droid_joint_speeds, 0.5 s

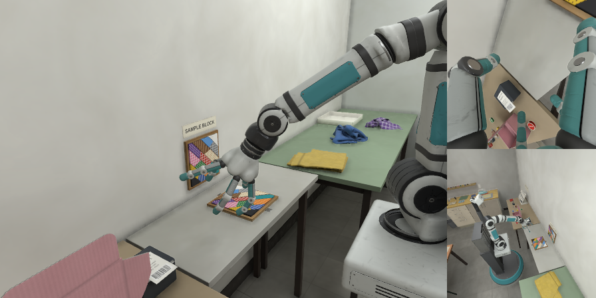R joints -25 -8 133 -1 22 -132, 496 203 165, 50 22 -84, -83 41 -38, 121, tips 0 -70 147, 113 -36 129, 40 55 147, -40 55 147, -112 -37 129. Torso joints 412. Base. Camera 48 778 542, 57 -76 -32, -81 -59 -4

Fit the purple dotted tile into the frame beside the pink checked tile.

[-0.04, -0.04, 0.04, 0.01, -0.05, 0.00, 0.00, 0.000, -0.035, 0.001, 0.000, 0.000, 0.000, 0.021, 0.029, 0.001, -0.020, 0.029, 0.001, 0.000, 0.000, 0.000, 0.000, 0.000, 0.000, 0.000]
